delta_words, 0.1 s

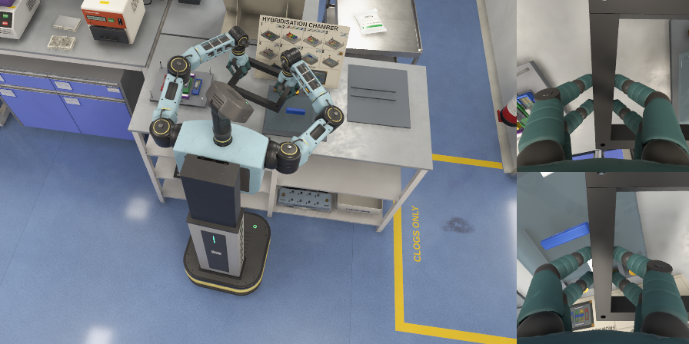R 170 1542 1267, -1 100 0, -89 0 46, 18, tips 19 -17 130, 19 17 130, -19 17 130, -19 -17 131. L -49 1540 1381, 0 100 0, 89 0 -46, 18, tips 19 17 131, 19 -16 131, -19 -16 131, -19 18 131. Base. Camera 1660, 2 88 48, 100 -3 0

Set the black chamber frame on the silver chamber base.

R right 1 up 1 near 1 tipaway 0 close 15t500518492i500474487m500474486r500527486 L right 1 up 2 near 1 close 15t500481493i500528485m500527486r500473486 B502521521
